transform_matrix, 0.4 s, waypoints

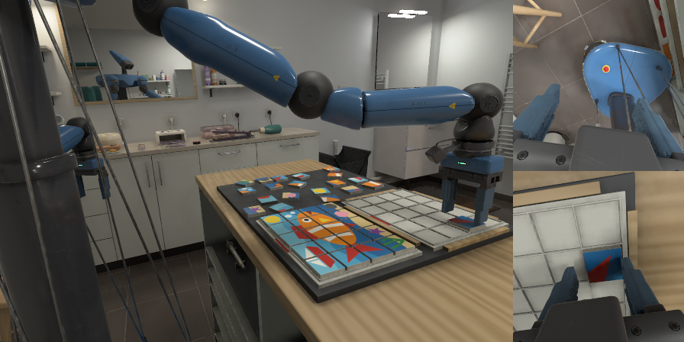R 131 -839 914, 0 0 -100, -78 -62 0, 56. L 235 217 881, 0 0 -100, 0 -100 0, 94. Base. Camera -527 -567 1172, 94 25 -25, 25 -97 -6
right matrix: 0.621 -0.784 0.003 0.131 -0.784 -0.621 -0.004 -0.839 0.005 0.001 -1.000 0.914; gripper: 0.056
left matrix: 1.000 -0.001 0.000 0.235 -0.001 -1.000 -0.003 0.217 0.001 0.003 -1.000 0.881; gripper: 0.094
base: 0.000 0.000 0.000

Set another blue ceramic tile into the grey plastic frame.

right matrix: 0.902 -0.431 0.000 0.201 -0.431 -0.902 0.000 -0.800 -0.001 0.000 -1.000 0.927
left matrix: 1.000 -0.001 0.000 0.235 -0.001 -1.000 -0.004 0.217 0.000 0.004 -1.000 0.881
